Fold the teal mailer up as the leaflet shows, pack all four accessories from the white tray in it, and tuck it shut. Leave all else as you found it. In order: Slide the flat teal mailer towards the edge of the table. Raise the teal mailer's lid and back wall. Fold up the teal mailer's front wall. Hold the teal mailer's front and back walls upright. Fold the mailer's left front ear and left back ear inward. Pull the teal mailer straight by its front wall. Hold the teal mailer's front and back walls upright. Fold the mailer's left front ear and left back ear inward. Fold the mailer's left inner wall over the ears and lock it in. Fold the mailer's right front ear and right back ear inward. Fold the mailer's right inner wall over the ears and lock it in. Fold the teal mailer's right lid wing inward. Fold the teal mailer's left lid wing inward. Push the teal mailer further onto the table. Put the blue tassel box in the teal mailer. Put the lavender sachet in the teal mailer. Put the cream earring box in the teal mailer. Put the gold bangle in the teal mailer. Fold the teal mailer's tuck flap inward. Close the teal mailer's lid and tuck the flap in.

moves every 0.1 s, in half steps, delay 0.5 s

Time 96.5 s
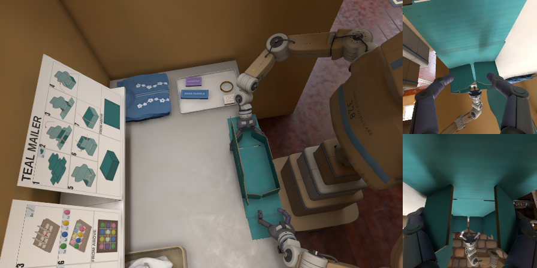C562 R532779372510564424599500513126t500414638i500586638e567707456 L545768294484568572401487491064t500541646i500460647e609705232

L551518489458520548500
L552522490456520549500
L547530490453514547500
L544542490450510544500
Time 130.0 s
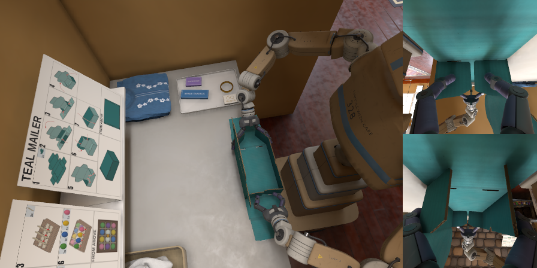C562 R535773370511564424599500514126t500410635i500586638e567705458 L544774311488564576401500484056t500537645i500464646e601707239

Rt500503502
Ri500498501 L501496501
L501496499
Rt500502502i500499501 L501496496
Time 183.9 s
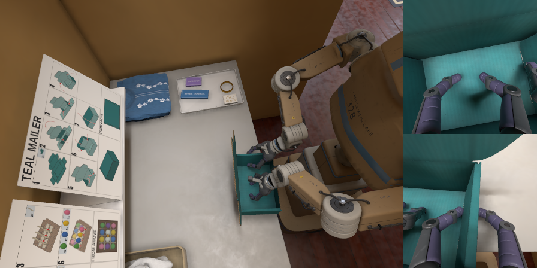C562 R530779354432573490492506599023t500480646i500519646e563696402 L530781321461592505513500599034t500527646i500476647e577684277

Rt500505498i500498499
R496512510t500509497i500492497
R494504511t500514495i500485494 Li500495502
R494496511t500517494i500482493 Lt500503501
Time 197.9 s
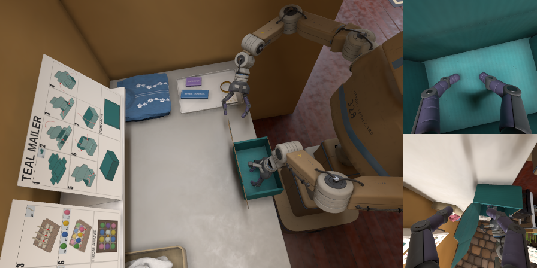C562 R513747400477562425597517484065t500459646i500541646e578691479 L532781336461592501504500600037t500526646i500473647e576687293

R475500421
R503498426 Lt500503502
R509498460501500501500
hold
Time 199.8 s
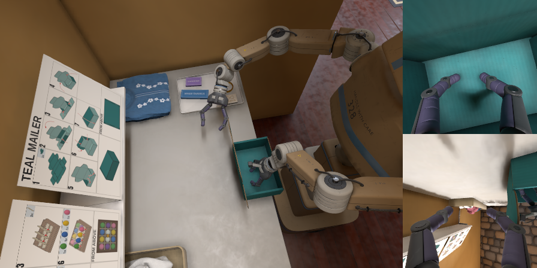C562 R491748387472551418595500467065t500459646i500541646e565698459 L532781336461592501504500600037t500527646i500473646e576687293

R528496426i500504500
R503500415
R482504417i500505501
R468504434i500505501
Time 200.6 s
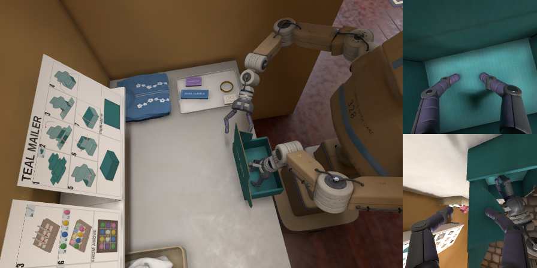C562 R516745374472551418595500467062t500459646i500538646e572701470 L532781336461592501504500600037t500527646i500473646e576687293

Ri500498500
Ri500497500
R506498503i500496500
R524496521i500496500
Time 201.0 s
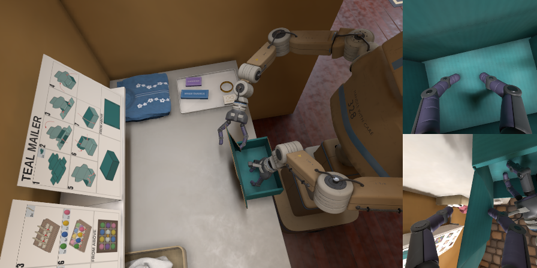C562 R507747361473551418595499468068t500459646i500544647e566703458 L532781336461592501504500600037t500527646i500473647e576687293

R542492542i500495500
R544492561
R535494566i500496499e534486562
R527494569
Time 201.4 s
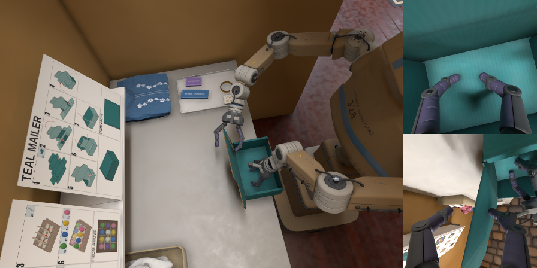C562 R504747360472551418595499468069t500459646i500544647e564702455 L532781336461592501504500600037t500527646i500473647e576687293

R523494568i500500499
R516498544i500502500 Li500505500
hold
R501496499500500500500 Lt500504501
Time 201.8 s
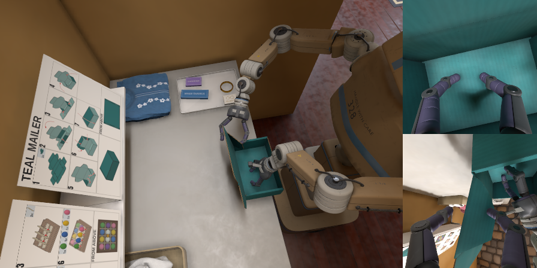C562 R511746368472551419594500467065t500459646i500540647e569702465 L532781336461592501504500600037t500527646i500473647e576687293

hold
hold
hold
R568500511508496500500t500506500i500494501
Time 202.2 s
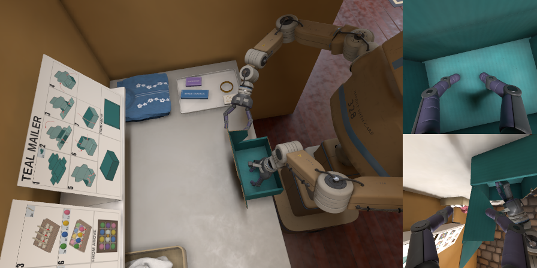C562 R515746381472551418594500467063t500459646i500539646e576700475 L532781336461592501503500600037t500527646i500473647e576687293

R632500518518494501500t500512500i500488501
R640498518528490506500t500512500i500488500 Lt500503502
R612504507540486506500t500512500i500488500
R574512477558478507500t500513500i500487500 Lt500503502i500505501
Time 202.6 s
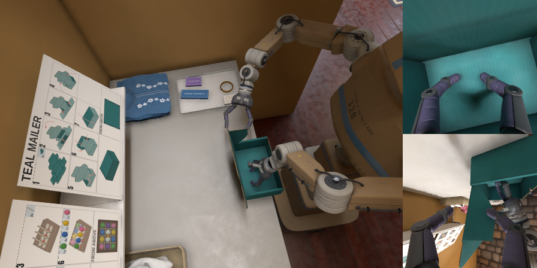C562 R516745381472550418594500467064t500459646i500540646e576700475 L532781336461592501504500600037t500528646i500474646e576687293

R544520445575472510500t500513500i500488500e374440366
R523520418581472513500t500512500i500487500e359422296
R513520402575476513500t500508497i500488496e394404255 Le501520507
R499520400565480511500t500503500i500495500e445400252
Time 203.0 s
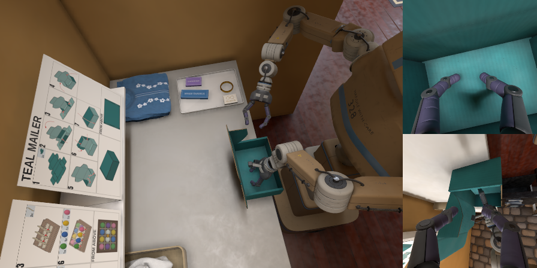C562 R536746385473559424595505471045t500469646i500531647e584697484 L532781336461592501503500600037t500527646i500473646e576687293

R472516407552484510500t500508497i500489495e492416285
R452530429533490507500t500515494i500479490e511464347
R443552455516496504500t500503499i500496499e509516412 Lt500502501
R451568476t500495502i500506503e501552453
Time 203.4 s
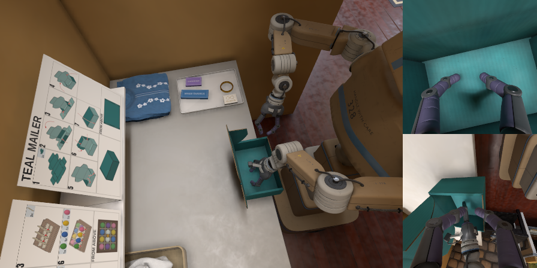C562 R547751374479589459598522497013t500486646i500515647e565686461 L532781336461592501504500600037t500527646i500473647e576687293

R470574490t500494502i500507503e497560480 Lt500501501i500503501
R489572497t500497501i500505502e499556490
R496566499t500499501
R497556500 Lt500501501
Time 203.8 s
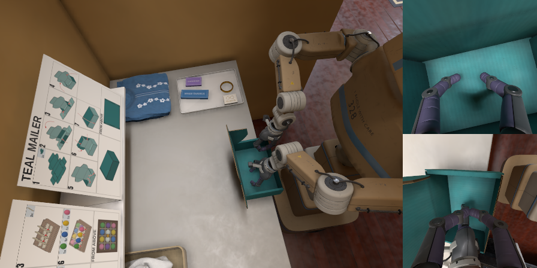C562 R541758357477596487596525515000t500493644i500505643e559671418 L532781336461592502504500600037t500528646i500474647e576688293

R501546501
R503532500 L504514501
R501524501 L503494500500500500500t500500501i500503501
R500522503 L501484501
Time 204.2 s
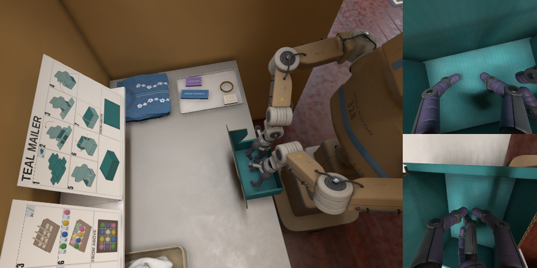C562 R535773355477597488596525515007t500488646i500511646e559682411 L532781336461592501504500600037t500528646i500474647e576688293

Ri500507505 Li500501500
Ri500509506 Lt500499499i500498499
Rt500502500i500506504 L503496500i500497499
Rt500505498i500500501
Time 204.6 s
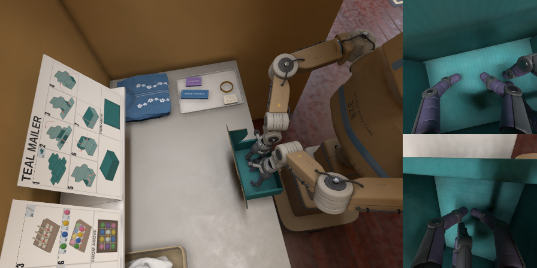C562 R535781355477596488596525515003t500488646i500507643e559689410 L532781336462592501504500600037t500528647i500475647e576688293

Rt500506497i500498500
Rt500505498i500500501 L500488500t500511500i500488500
Ri500500501 L501470501t500514500i500486500
Rt500507498i500497499 L507446499501494501500
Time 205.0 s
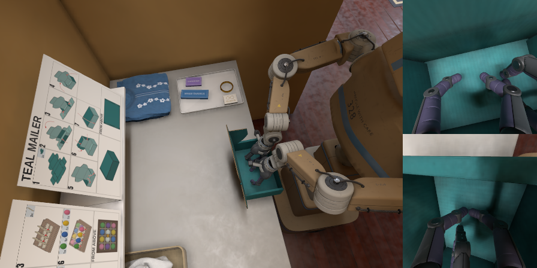C562 R535782355476596488595526515000t500488646i500505643e559689410 L532779336461592501504500600035t500527647i500476647e576686292

Rt500508498i500495499 L517422494507484501500e501448482
L530408479516464501500i500497500e504440465
L544404459527438499500e510440442
Rt500506498i500497499 L545418426542424492500e523448390
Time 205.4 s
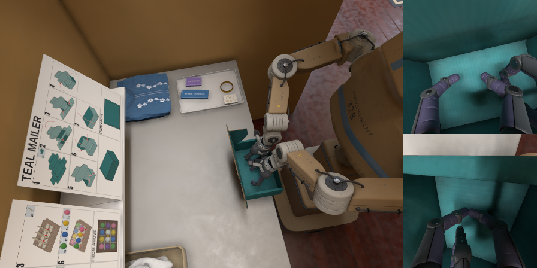C562 R534782355475596487595527515000t500490644i500504642e559689410 L532777336461592501504500600047t500532646i500469647e576686292

Rt500504499i500499500 L537442390559424477500e548480319
Rt500503499i500502501 L527470374572430470500e579530285
Rt500502500i500503502 L517486376576432472500e606564301
L506494387575430473500e619568342
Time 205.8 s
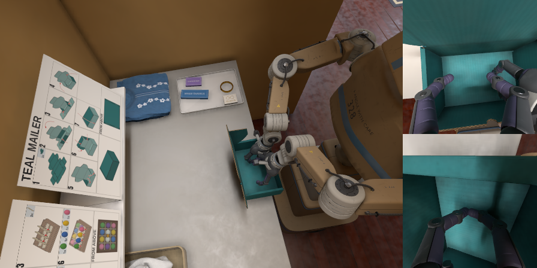C562 R534782355475596487595527515000t500491644i500503642e559689410 L536761333460592502485492599064t500541646i500460647e577676287

Rt500504499i500501501 L494496398576428469500
Ri500500501 L486496418569436470500
L476494442555446476500
L470494456545452480500
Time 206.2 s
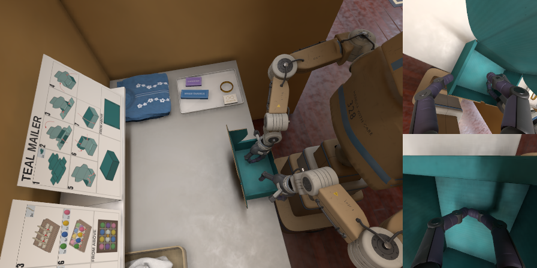C562 R534782355475596488595527515000t500491644i500503642e559689410 L543750312468592524435461565064t500541646i500460647e586672254

Rt500505499 L469494463542454483500
L455494458552448482500
L426492446565438477500
L405494450561446482500
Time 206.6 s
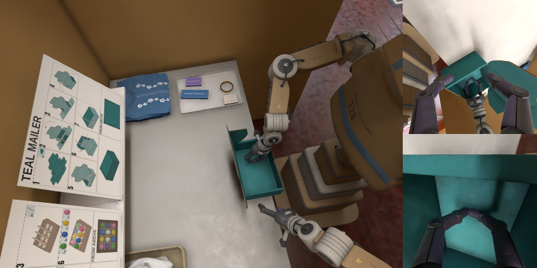C562 R534782355475596488595527515000t500490644i500503642e559689410 L541749293467578552409459504065t500541646i500460647e609684228

Rt500504499 L394500465542468489500
Ri500501501 L400506487518490496500
L405508504504502499500
L429506534499504501500
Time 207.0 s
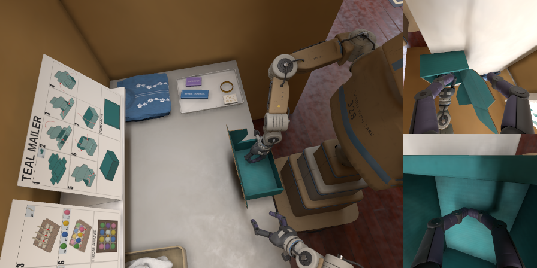C562 R534782355475596488595527515000t500490644i500503642e559689410 L532748284456563564411479459065t500541646i500460647e616691224

L458500571
Rt500505499i500499500 L484498572
L497496540
hold
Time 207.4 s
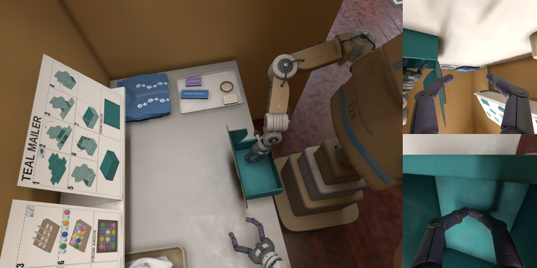C562 R534782355475596488595527515000t500490644i500503642e559689410 L510749277448549570421501439065t500541646i500460647e606697232

hold
hold
hold
L503496506
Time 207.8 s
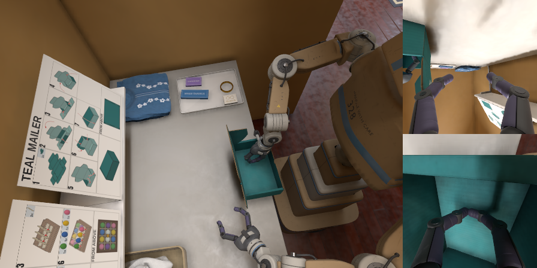C562 R534782355475596488595527515000t500490644i500503642e559689410 L502749288449549570420500441065t500541646i500460647e595698242

L503496508
hold
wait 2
L533492510
L562488517500498500500
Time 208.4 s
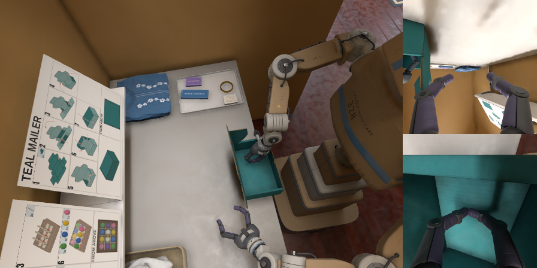C562 R534782355475596488595527515000t500490644i500503642e559689410 L502749288448550570420500440065t500541646i500460647e595698242

L576484520e562500443
L574484526
L568486534
L565488542500502500500i500498500
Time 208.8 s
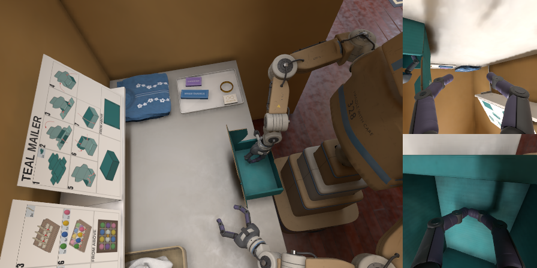C562 R534782355475596488595527515000t500490644i500503642e559689410 L502749289448550570420500440065t500541646i500460647e595699242

L549488552
L531492565i500496500
L507496572
L487498575i500494500
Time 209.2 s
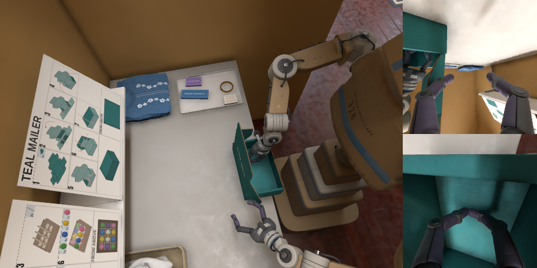C562 R534782355475596488595527515000t500491644i500503642e559689410 L517747293447550569421500439063t500541646i500461647e607699231

L466500568i500493500
L453502558i500493500
L452504540
L455504523
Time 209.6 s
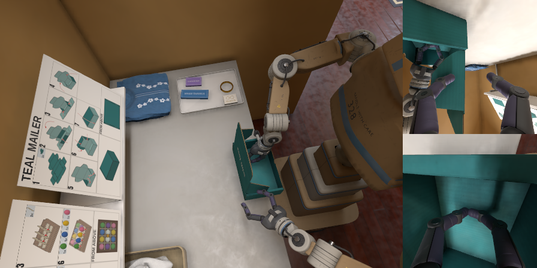C562 R534782355475596488595527515000t500491644i500503642e559689410 L526745303447550569420499439061t500541646i500463646e612700229

L458504511i500500501
L463504506i500502501
L479502504i500503501
Li500504500
